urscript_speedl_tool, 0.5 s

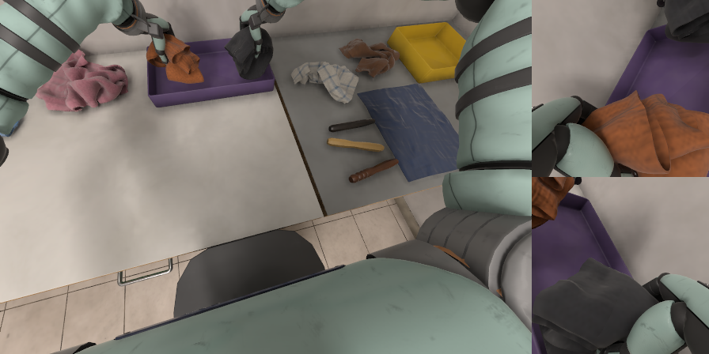R -21 324 510, 0 100 -1, -63 1 78, 21, tips 13 21 104, 17 53 105, 3 56 105. L -225 325 457, 0 100 0, -18 0 -98, 19, tips 12 -22 104, 17 -53 105, 3 -55 105. Base. Head -15 55. Camera 1254, 6 92 38, 100 -6 0

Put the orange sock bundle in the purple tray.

speedl(in_tool([-0.008, 0.082, 0.019, -0.01, 0.00, 0.38]), a=5) # right
rq_move(191) # right
set_thumb([0.000, 0.000, 0.000]) # right
set_index([0.000, 0.000, 0.000]) # right
set_middle([0.000, 0.000, 0.000]) # right
speedl(in_tool([-0.044, -0.061, 0.017, 0.00, 0.01, -0.42]), a=5) # left
rq_move(199) # left
set_thumb([0.000, 0.000, 0.000]) # left
set_index([0.000, 0.000, 0.000]) # left
set_middle([0.000, 0.000, 0.000]) # left
set_base([0.000, 0.000, 0.000])
set_head([0.00, 0.00])
